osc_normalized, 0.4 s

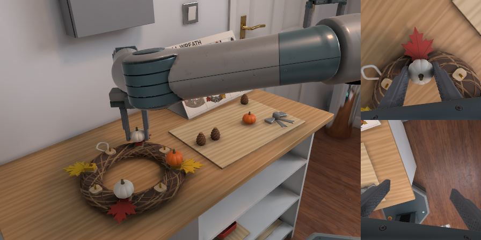R 512 -288 280, -1 0 -100, -34 -94 0, 128. L 605 520 70, 0 0 -100, -59 -81 0, 49. Base. Camera -156 850 576, 73 -48 -49, -57 -82 -5

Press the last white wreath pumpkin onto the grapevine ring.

[-0.003, -0.004, 0.001, 0.000, 0.000, 0.000, -1.00, -0.001, -0.003, -0.065, 0.000, 0.000, 0.000, 0.46, 0.000, 0.000, 0.000]
